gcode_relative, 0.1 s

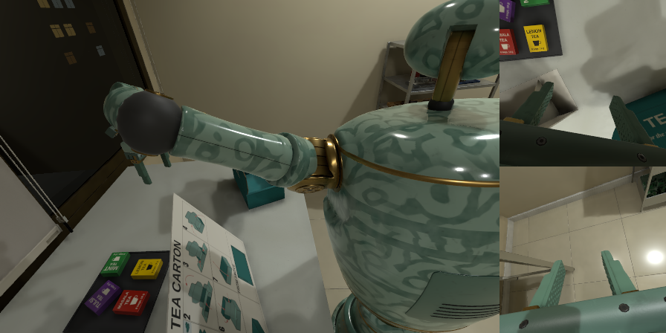R 476 -190 129, 64 16 -75, 2 -98 -18, 50. L 196 643 282, 0 -1 -100, 93 -37 0, 77. Base. Camera -366 322 631, 84 8 -54, 1 -99 -13

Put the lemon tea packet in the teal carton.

T2 G91 G1 X-16.4 Y12.0 Z-15.9 A-0.1 B-0.1 C1.7 S76.9
